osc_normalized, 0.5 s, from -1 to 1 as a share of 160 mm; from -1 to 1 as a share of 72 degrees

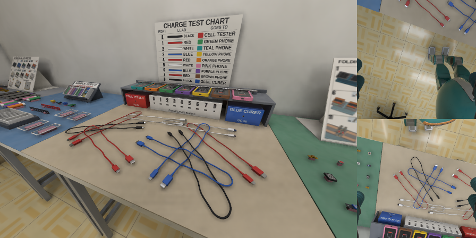R 298 -55 465, 0 0 -100, 0 100 0, 126, tips 0 -75 146, 12 74 147, -12 74 147. L 346 330 491, 0 0 -100, 0 -100 0, 126, tips 0 75 145, 12 -74 147, -12 -74 147. Base. Head 4 28. Camera 198 7 271, 88 7 -47, 7 -100 0

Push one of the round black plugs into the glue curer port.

[0.000, 0.000, 0.000, 0.000, 0.000, 0.000, -1.00, 0.000, 0.000, 0.000, 0.000, 0.000, 0.000, 0.000, 0.000, 0.000, 0.000, 0.000, 0.000, 0.000, 0.000, 0.000, -1.00, 0.000, 0.000, 0.000, 0.000, 0.000, 0.000, 0.000, 0.000, 0.000, 0.118, 0.178, -0.002, 0.000, 0.000]
